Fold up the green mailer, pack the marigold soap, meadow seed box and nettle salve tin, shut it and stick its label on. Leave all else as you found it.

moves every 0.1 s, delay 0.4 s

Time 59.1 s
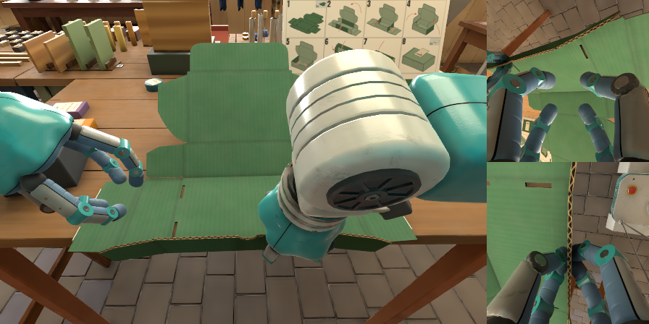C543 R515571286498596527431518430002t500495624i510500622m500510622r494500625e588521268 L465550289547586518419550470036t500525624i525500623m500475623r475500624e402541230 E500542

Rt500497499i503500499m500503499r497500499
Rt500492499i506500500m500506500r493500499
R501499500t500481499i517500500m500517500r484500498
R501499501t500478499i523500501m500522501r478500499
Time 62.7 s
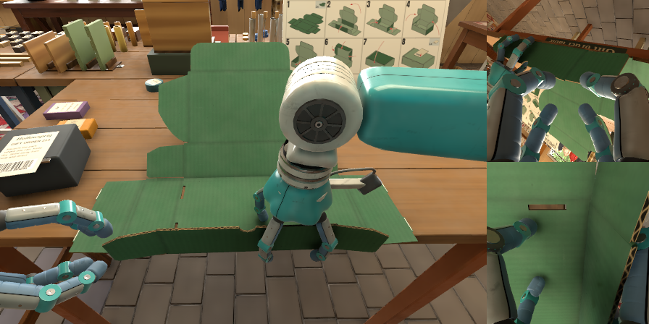C542 R518580294499600496431497428080t500453622i547500623m500547623r454500622e586519272 L460558277566564540445577467036t500525624i525500623m500475623r475500624e401541189 E500542

hold
hold
Rr497500502
L500500502
hold
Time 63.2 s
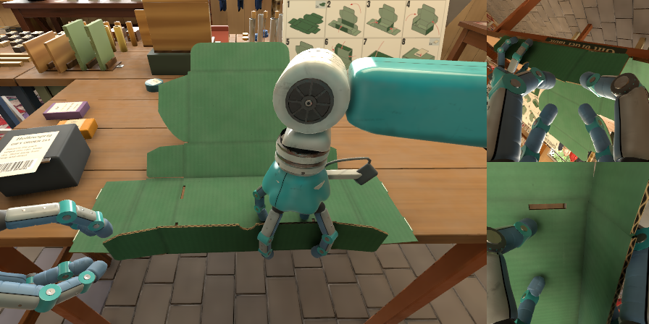C542 R518579294500599488431491428080t500453623i547500623m500547623r454500623e584518273 L460558277566564540445577467036t500525624i525500623m500475623r475500624e401541189 E500542

Rr496500501
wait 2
Lt500498500i499500501m500500501
Rr495500501 Lt500489501i498500503m500502503r502500502
Lt500472498i496500505m500504506r500500506
Lt500459490i494500506m500506506r506500506
Rr495500500 Lt500462485i494500504m500507504r506500504
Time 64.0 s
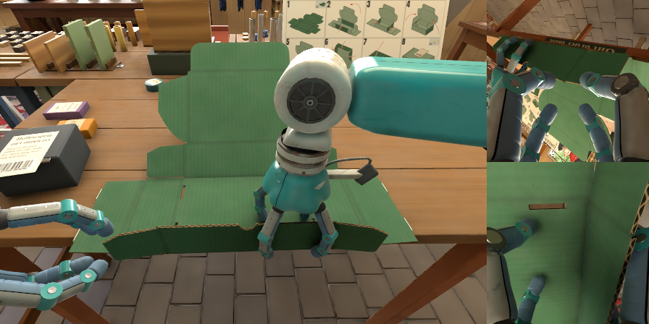C542 R518579294499599488431491429080t500453623i547500623m500547623r454500623e584518273 L460559277566564540445577467036t500525624i525500623m500475623r475500624e401541190 E500542

Rr494500500 Lt500477487m500505501
Lt500489491i496500500m500503500r504500500
Rt500499500 Lt500496497i497500500m500503499r503500499
Lt500499499i496500496m500509494r506500495
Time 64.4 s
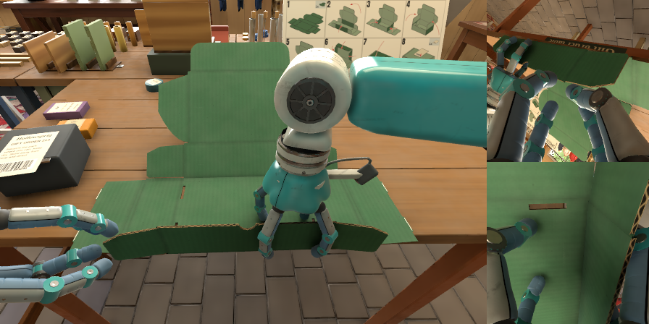C542 R518579294499599488431491428080t500453623i547500623m500547623r454500623e584518273 L460559277566564540445577467009t500499623i523500629m500476629r475500629e401541190 E500542

Lt500508504i495500484m500509482r505500483
Rr493500501 Lt500512506i498500469m500506468r500500469
Lt500516508i505500469m500502465r494500467
Lt500513507i509500480m500503474r492500481
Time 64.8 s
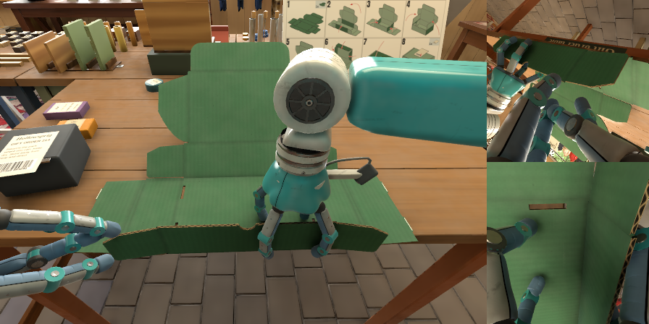C542 R518579294500599488431491428080t500454623i547500623m500547623r454500623e584518273 L460559277566564540445577467000t500481614i519500630m500476631r481500630e401541190 E500542

Lt500506502i505500491
Rt500499501 Lt500505502i504500498m500497497r496500498
Li502500497m500499497r498500497
R502506499499500500500r492500501 L502506502500500499500m500500497
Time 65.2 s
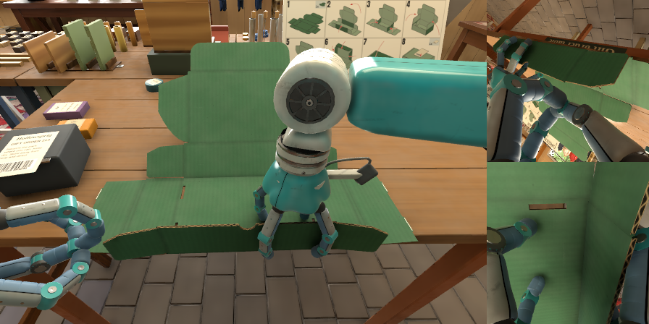C542 R518579294500599488431491428080t500453623i547500623m500547623r454500623e584518273 L460559277566564540445577467000t500490619i513500603m500481606r487500601e401541190 E500542

R502509499503499500500 L506524506501499497500
R502510498506500500500r492500500 L506534511502500497500
R502511498506500500500 L501526515501505499500
R502511499503500500500r492500500 L497512520500509500500
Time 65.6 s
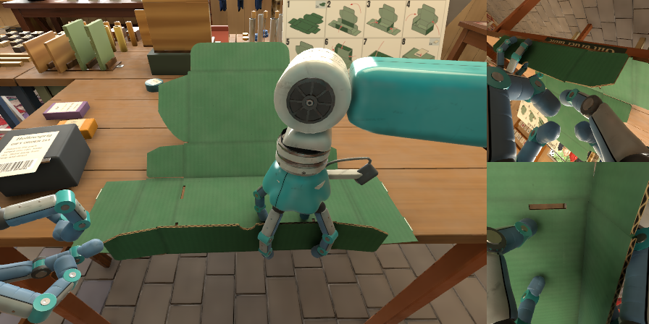C542 R518579294500599488431491428080t500454623i547500623m500547623r454500623e584518273 L460559277566564540445577467005t500499623i518500593m500480593r481500592e401541190 E500542

R502510499500500500500t500498500 L496503523500512500500
R502509500 L498500523500514500500e489500540
L502499523500515500500
L507498522500516500500
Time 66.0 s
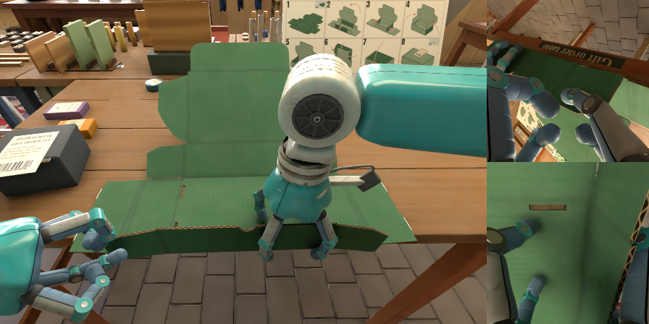C542 R518580294499600498431498427080t500454623i547500623m500547623r454500623e586519272 L462570281569562539447579469006t500500623i519500591m500480591r481500591e402542192 E500542

L510498520500516502500
L512498518499516504500
L515498516499517507500t500498499
Rt500497501 L517498513500518509500
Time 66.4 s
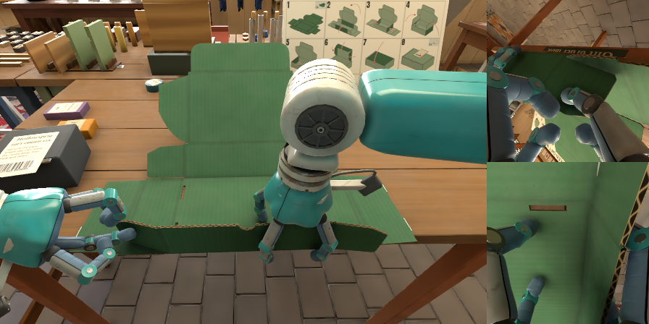C542 R518580294499600500431500427080t500454623i547500623m500547623r453500623e587519271 L461571290575561524442579481006t500500623i519500591m500480591r481500591e397542209 E500542

L517498510501518511500
L516498507501519513500
L514498505502520514500
Rr492500501 L513498503503521514500
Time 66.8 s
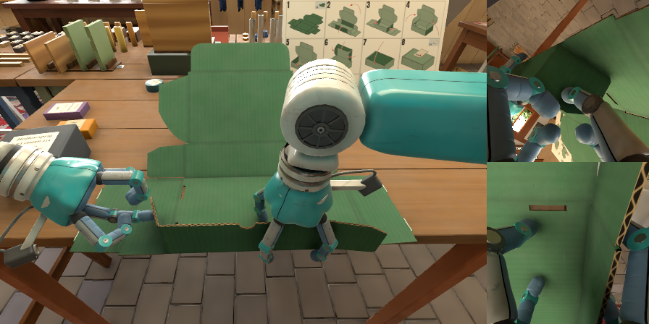C542 R518580294499600500431500427080t500454623i547500623m500547623r453500623e587519271 L467570297575566505434575496007t500501624i519500591m500480591r481500591e397540228 E500542

L512499501504522513500
L512499500505523511500
L512499499505523510500
L512499498505523509500
